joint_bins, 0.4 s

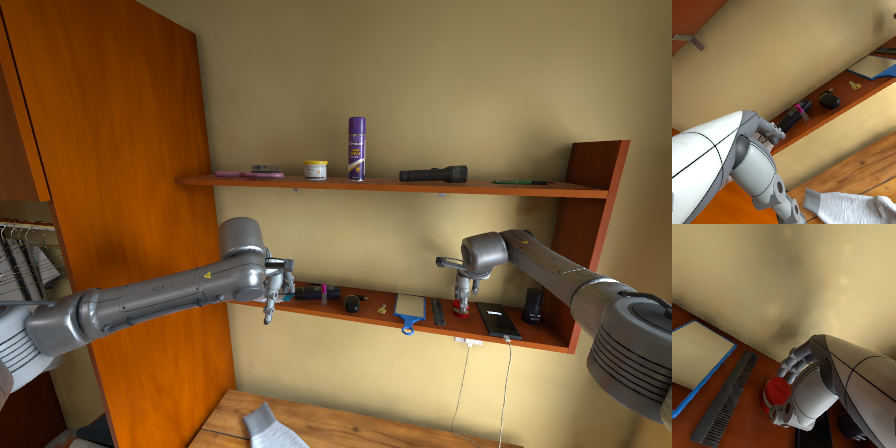R joints 91 26 -72 21 -106 56 -155, 917 -153 41, 5 -1 -100, 99 -13 5, 41, tips 14 22 134, 26 79 135, 7 78 135, -11 44 68. L joints 64 70 -49 117 55 -81 65, 689 302 105, 9 1 -100, -99 -9 -9, 104, tips 9 11 133, 26 -112 135, 7 -112 135, -11 -43 72. Torso joints 889. Camera 149 25 457, 94 24 -26, 25 -97 0

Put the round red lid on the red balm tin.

127 128 128 129 128 128 129 92 128 128 128 128 128 128 128 128 128 128 128 128 128 128 128 128 128 128 128 255 128 128 128 128 128 128 128 128 128 128 128 128 128
